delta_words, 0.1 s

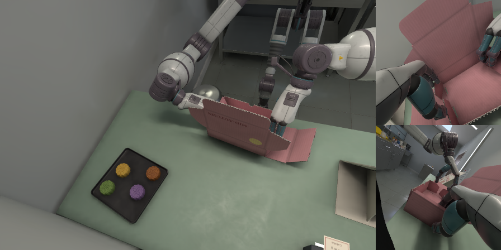R 7 736 508, 34 93 -14, 84 -37 -41, 28, tips 21 34 154, 30 83 155, 6 82 155. L 221 683 424, 0 100 0, 48 0 88, 70, tips 21 -13 153, 30 -103 155, 5 -102 153. Base. Camera 1654, -11 82 56, 99 14 0

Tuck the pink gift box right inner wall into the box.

R down 1 near 1 tipaway 0 close 3t500503499i500499500m500498499 L down 14 tipaway 0 open 2t500500500i500500500m501498501 B500500500
